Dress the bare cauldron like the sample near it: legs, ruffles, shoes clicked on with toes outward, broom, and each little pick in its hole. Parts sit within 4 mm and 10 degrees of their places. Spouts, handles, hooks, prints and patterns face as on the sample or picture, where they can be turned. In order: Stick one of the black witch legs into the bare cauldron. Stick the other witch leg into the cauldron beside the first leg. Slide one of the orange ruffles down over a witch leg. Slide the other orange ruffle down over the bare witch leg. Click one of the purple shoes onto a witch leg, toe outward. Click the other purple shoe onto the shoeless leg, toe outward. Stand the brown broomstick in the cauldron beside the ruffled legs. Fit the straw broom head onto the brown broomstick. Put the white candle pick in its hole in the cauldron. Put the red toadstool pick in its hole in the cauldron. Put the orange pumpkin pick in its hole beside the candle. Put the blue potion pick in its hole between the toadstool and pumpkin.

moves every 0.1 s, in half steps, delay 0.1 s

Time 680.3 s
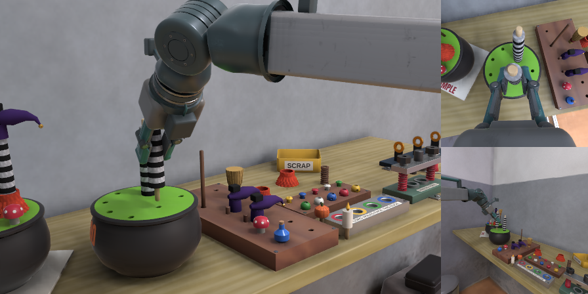C513 R474541428467573560588500548023e514501382

R500520500
R500524500
R500528500
R500532500
R500532500
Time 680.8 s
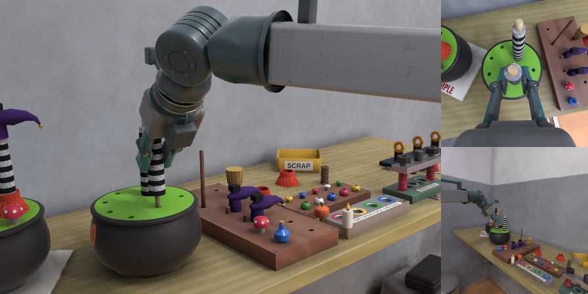C513 R474545428467573560588500548023e514506382

R500528500
R500518500
R500510500
hold
hold
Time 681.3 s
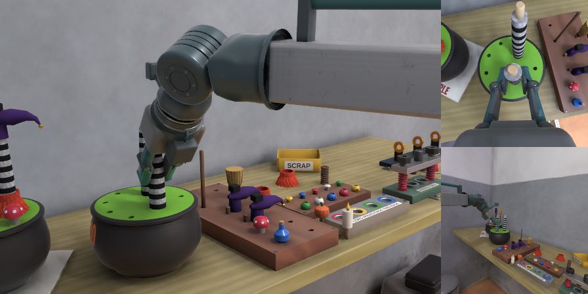C513 R474549428467573560588500548023e514509382

R500504500500500500518
hold
hold
hold
hold
hold
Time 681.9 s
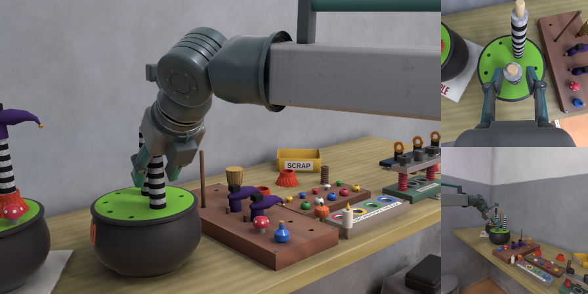C513 R474550428467573560588500548041e514509382

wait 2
R506490492500502500500
R511478482
R525456463500504500500
R542436452500504500500
R569430465500508500500
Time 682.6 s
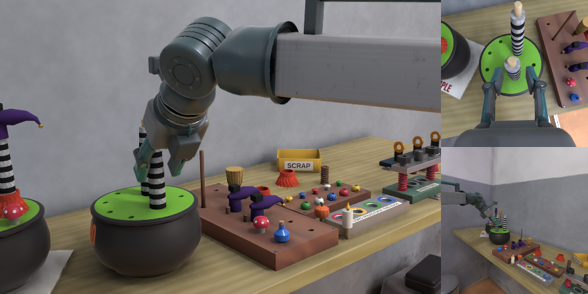C513 R477544424468573560589500546041e517504377

R591440492500510500500
R598474536500510500500
R595508574500508500503
R586536600500508500500
R577550613
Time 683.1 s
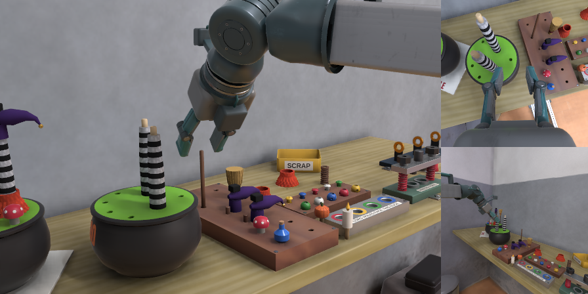C513 R495540430472573562591500541041e532500382

R572556616500506500500
R571558619499506498500
R571558619499506498500
R571560619500506500500
R571558619500506500500
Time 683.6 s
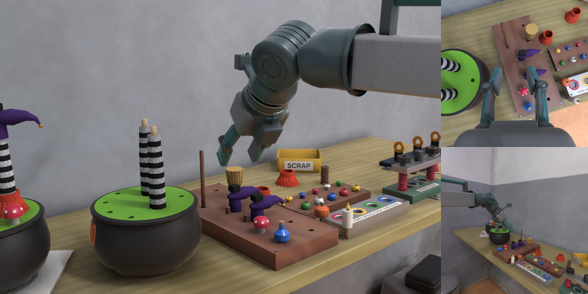C513 R508551454474574563593500538044e542510402

R567560622500506500503
R562562624500506500500
R551564625500506500500
R538564620500506500500
R523558612500506500500
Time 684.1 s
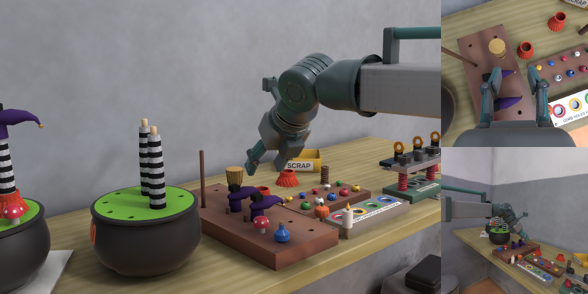C513 R519563478477574564594500534047e549520423

R510548591500506500500
R500536565
R499520538
hold
hold
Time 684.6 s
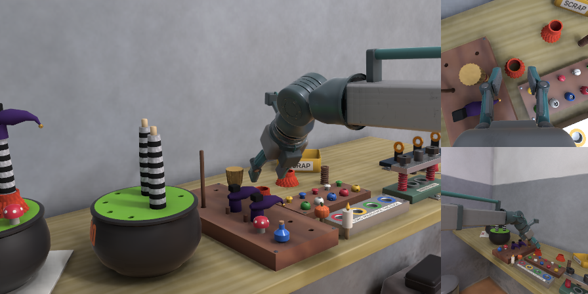C513 R520570490478574564595500532047e549526434

hold
hold
R496510507
R492520515
R490534528
R487542535
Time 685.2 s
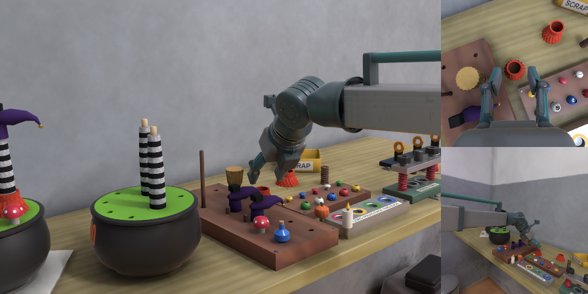C513 R519573493478574564595500532047e548529437

R487540535
R490532528
R495520518
hold
hold
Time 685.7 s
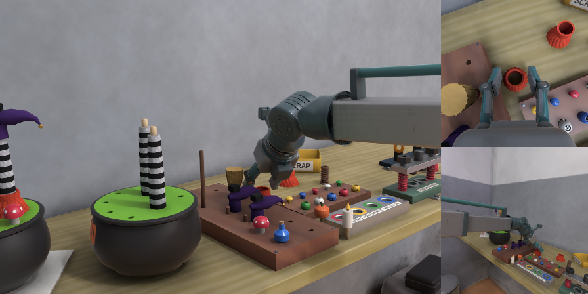C513 R518578498478574564595500532047e546534442

R500502500500500500481
hold
hold
hold
hold
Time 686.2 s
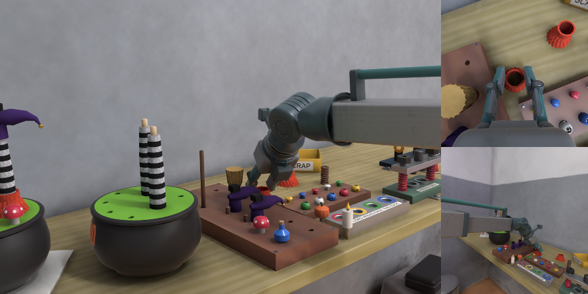C513 R518579498478574564595500532033e546534442

hold
hold
R500500500500500500493
R500500500500500500504
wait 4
R500488500
R501470498500502500500
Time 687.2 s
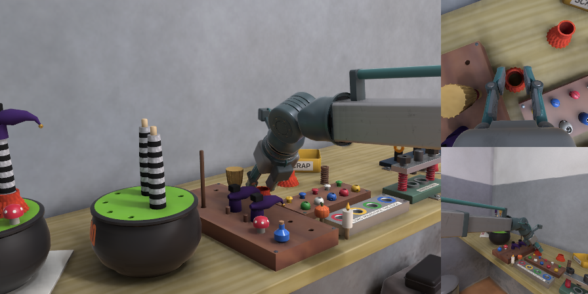C513 R518579498478574564595500532032e546534442

R502440493
R503412489500504500500
R501388481500504500500
R498372471500506500500
R488368460500506500500
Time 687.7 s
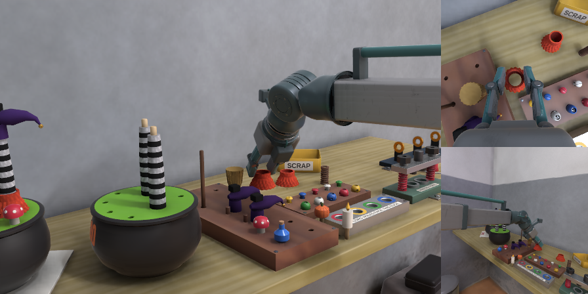C513 R518567496479574565595500530032e546524440

R478372446500508500500
R465382431
R453394420502508499500
R441410407
R433426401500508500500
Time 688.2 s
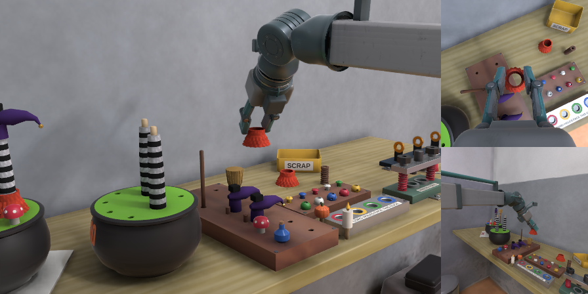C513 R512541484482573566597500525032e538499427

R427436394500506500500
R424444391500506500500
R421448390500506500500
R421450390499506498500
R420452390500506500500
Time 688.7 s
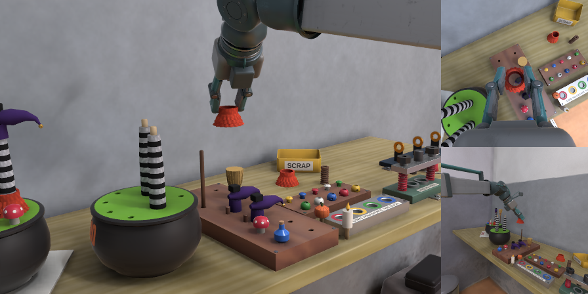C513 R500529465485573566598500522032e527491411

R420450390500506500500
R419452388
R421456388500504500500
R424468391500506500500
R431478401500506500500
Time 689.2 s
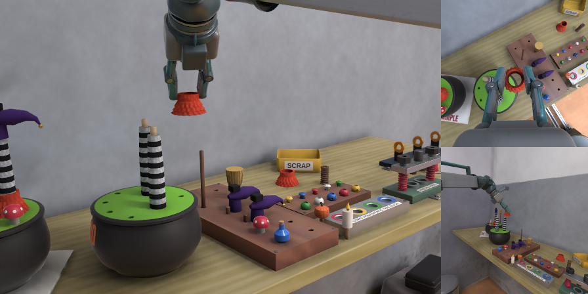C513 R483519441488573567598500518032e509481388

R447498426500506500500
R465512452
R482516474
hold
hold
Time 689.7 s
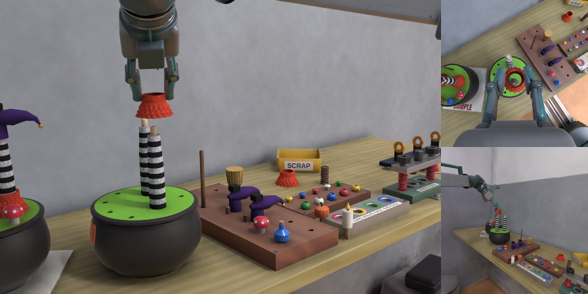C513 R474519429490573567599500515032e502482379

hold
hold
R498512501
R498524501
R498540501
R500550500
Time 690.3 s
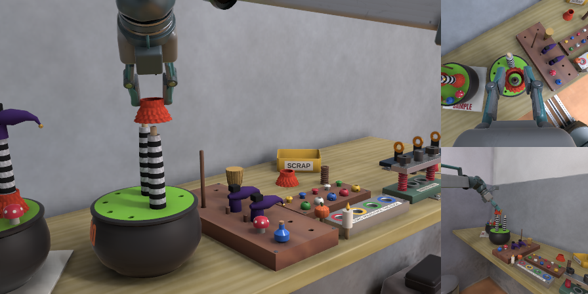C513 R474521428490573567599500515032e501485379

R500562500
R500570500
R500576500
R500580500
R500584500
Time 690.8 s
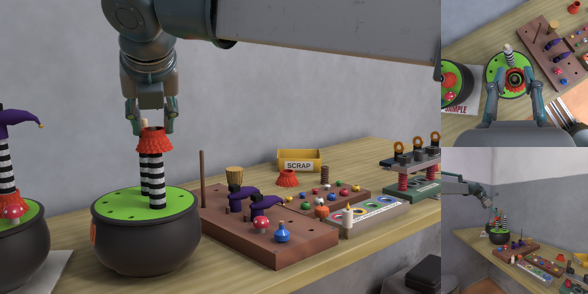C513 R474534428490573567599500515032e502496379

R500584500
R500578500
R500568500
R499554498
R499540498
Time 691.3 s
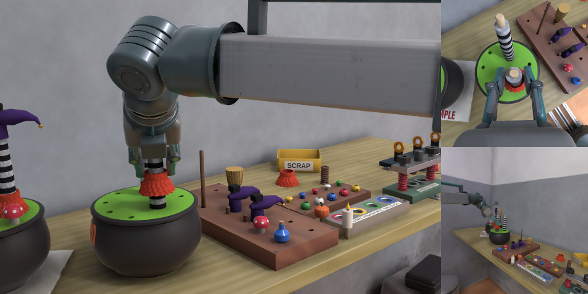C513 R474549429490573567599500515032e502509379

R500526500
hold
R500504500
hold
hold
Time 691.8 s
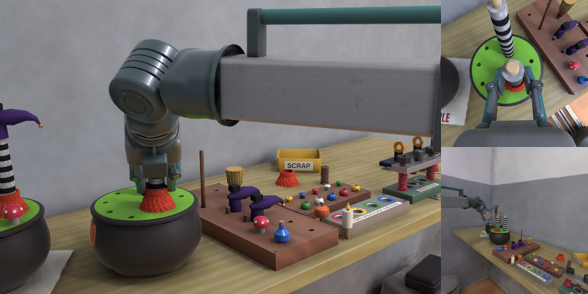C513 R474553428490573567599500515032e502512379

R500502500499502498512
hold
hold
R500500500500500500500
hold
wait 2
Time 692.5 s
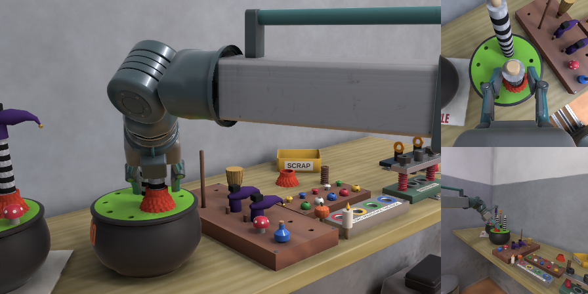C513 R474554428491573567599500514044e501512379

hold
R500486500500502500500
R500468500500504500500
R502436499500508500500
R503408503500512500500
R508384512500516500500
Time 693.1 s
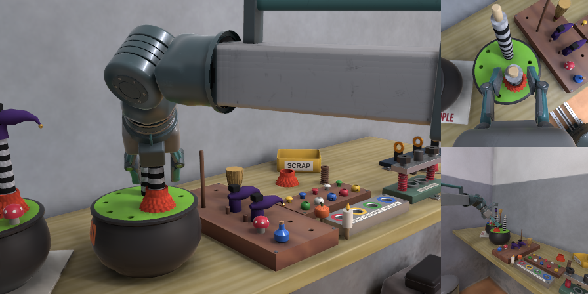C513 R474548428492573567599500512045e501508379

R516372526500522500500
R535386554500526500500
R551412581500528500503
R564452604500526500500
R572490616500524500500
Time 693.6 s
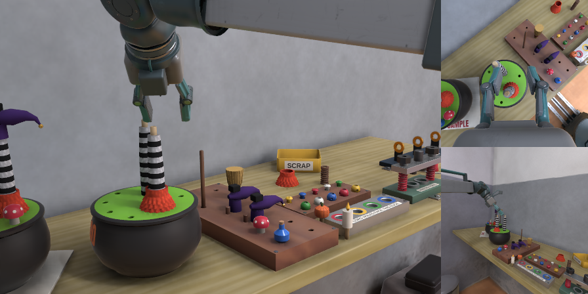C513 R481526439504574568600500495047e500487389

R576516622500522500500
R576532623500520500500
R576540623502520499500
R576544623502520499500
R576546622502520499500
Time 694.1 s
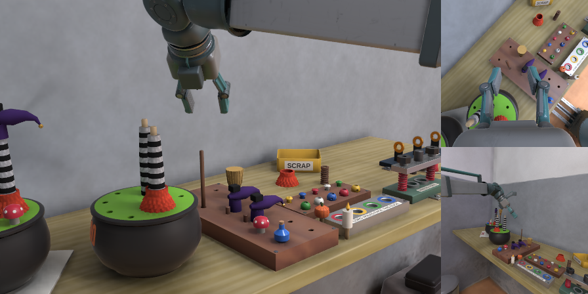C513 R495531463513574566598500480047e508492411

R576546622500518500503
R575548620500518500500
R575552620500520500500
R572560616500520500500
R571564614500520500500
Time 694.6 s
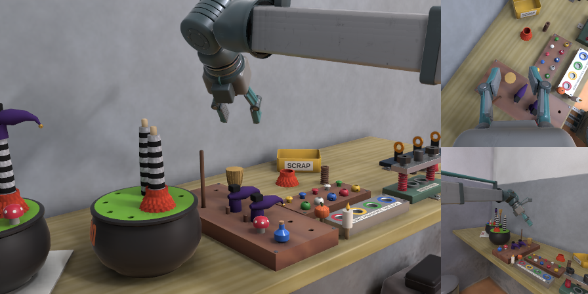C513 R510541487522574564595500468051e515501434

R570572611500518500500
R569580607500518500500
R566586602500518500500
R562592598502520499500
R558592591502518499500
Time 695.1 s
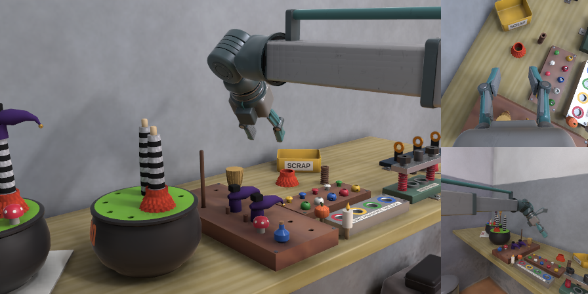C513 R523556508530574561590500456051e522514455

R554586582502518499500
R542570565500514500500
R530550545
R516530526
R508512512500502500500
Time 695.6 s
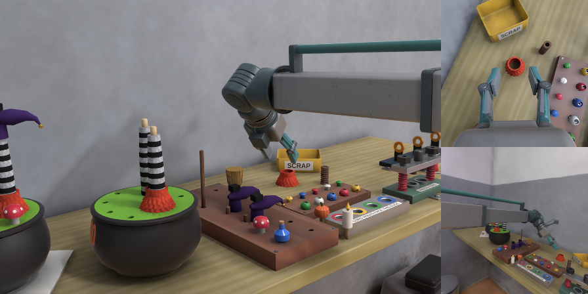C513 R530570521535573558586500448051e526526468

R504504505
hold
hold
R506510507
R510520514
R516534526
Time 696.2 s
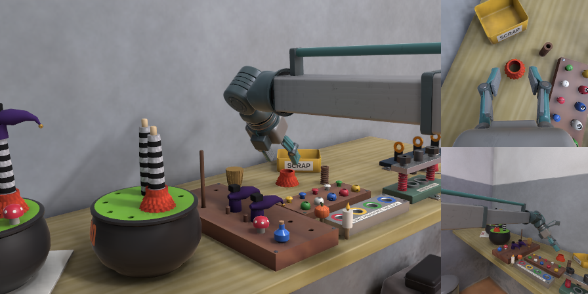C513 R531571522536573558585500448050e527528470

R520542532
R520540532
R516532525
R511520516
hold
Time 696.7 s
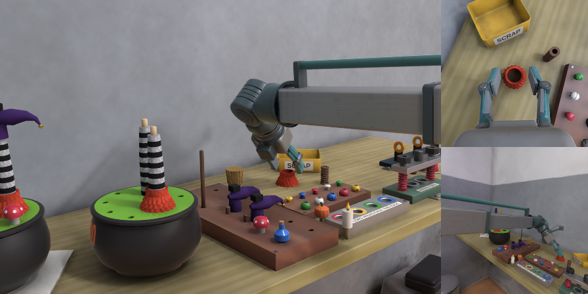C513 R534577527536573558585500448051e529533474

hold
R501502502500500500478
hold
hold
R500500500
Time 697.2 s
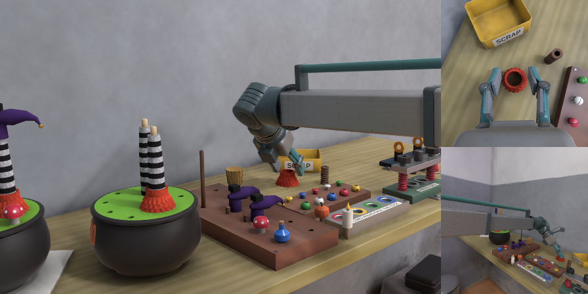C513 R535579528536573558585500448039e530535475

hold
R500500500500500500493
hold
hold
R496488495
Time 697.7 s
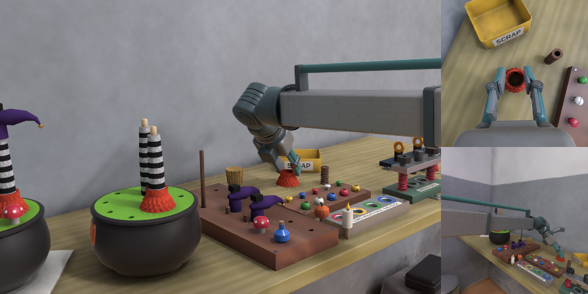C513 R535579528536573558585500448032e530535475

R492476488
R480454466
R468434447
R453416426
R446406416
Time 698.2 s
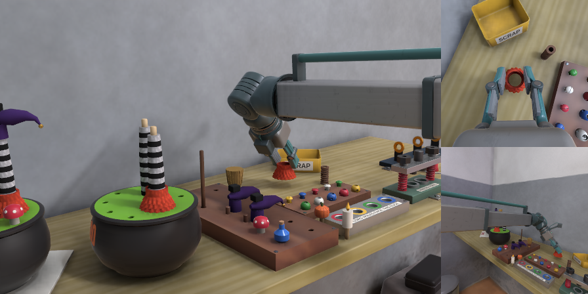C513 R531570521536573558585500448032e526526469

R442402411
R442400411500502500500
R449410419500508500500
R455422432500514500500
R465438446500528500500
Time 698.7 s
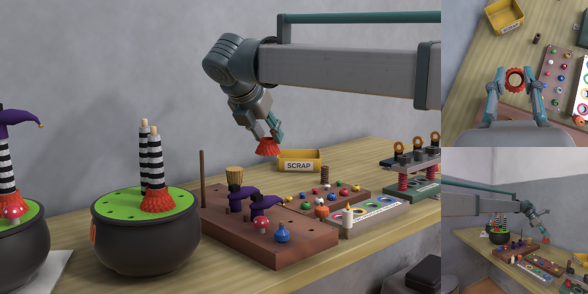C513 R521553506536573558584500446032e518513456

R470448457500538500500
R475454459500546500500
R477458463498550501500
R479460464495550506500
R478462467491548511500
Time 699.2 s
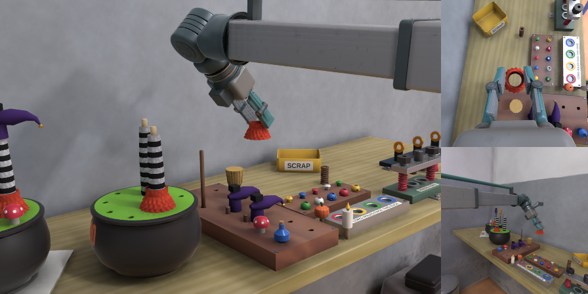C513 R515542496551574544565500424032e504501454

R480466468487546519500
R478468469484544524500
R479466471485542527500
R479466471487542527500
R479468471490542528500
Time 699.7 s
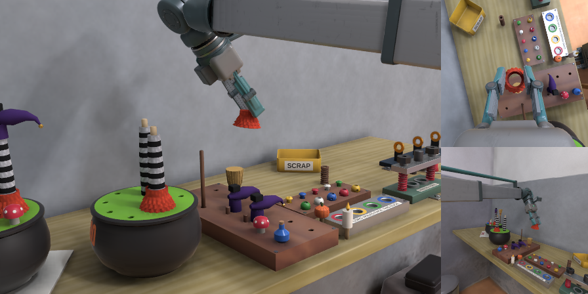C513 R511535490549585521539501408032e501490460

R479466471490542528500
R479466471492542529500
R477466471494542529500
R477466471496542528500
R477466471498542528500
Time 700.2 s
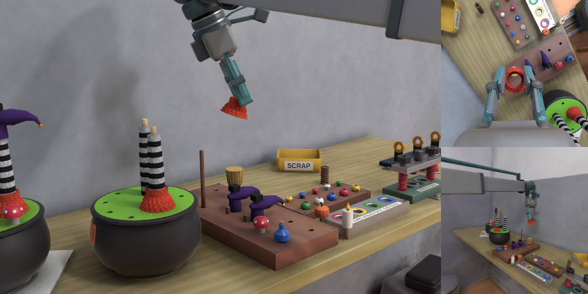C513 R507529485537593506514501401032e503481464

R477464471498544528500
R477466471499544525500
R477464471502546522500
R477462471503546518500
R476462469503548516500
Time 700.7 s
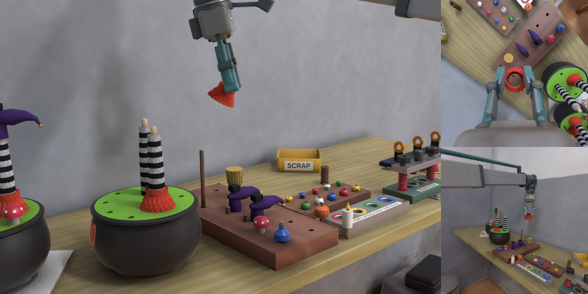C513 R502522479520598497481501402032e508471463

R474462470504548513500
R474462470504548513500
R474460470506546513500
R476460469505548509500
R476460469504550505500
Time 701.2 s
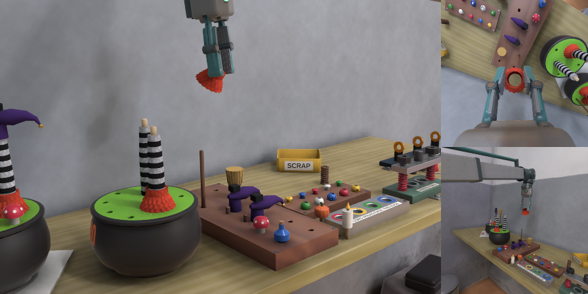C513 R498514473509599495451500413032e509463458

R474462470504550505500
R474462470504548507500
R476464469504548507500
R476468469503550503500
R474472470501552502500
